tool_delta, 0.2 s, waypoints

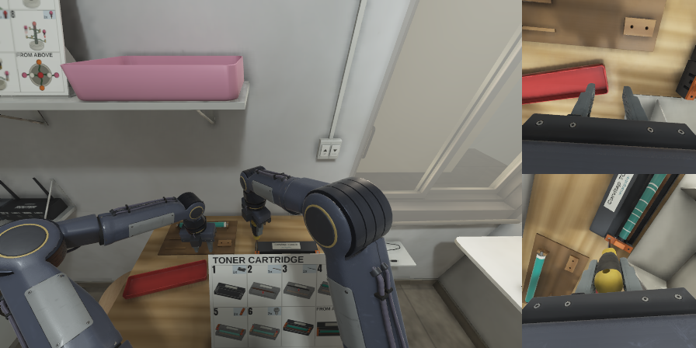R -17 557 432, 0 100 0, 57 0 -82, 32. L -214 637 402, 0 100 0, 100 0 1, 42. Base. Camera 765, 0 59 81, 100 0 0

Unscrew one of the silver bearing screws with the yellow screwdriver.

R500501501500500443468 L500500500 B500500500
